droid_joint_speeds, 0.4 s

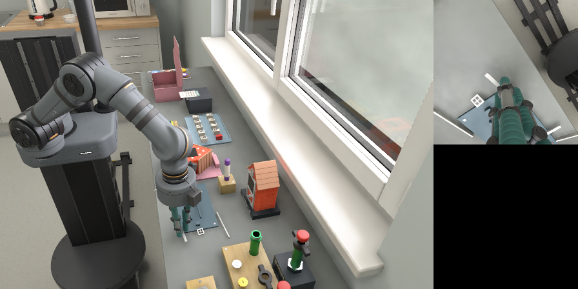R joints -6 -49 43 88 -15 57 32, 456 364 850, 0 1 -100, 13 -99 -1, 14. Torso joints 709. Camera 1037 318 1557, -79 20 -58, 24 97 1

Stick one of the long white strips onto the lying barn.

[0.09, -0.77, -0.52, 0.75, -0.36, -0.67, 0.24, 0.91, 0.000]
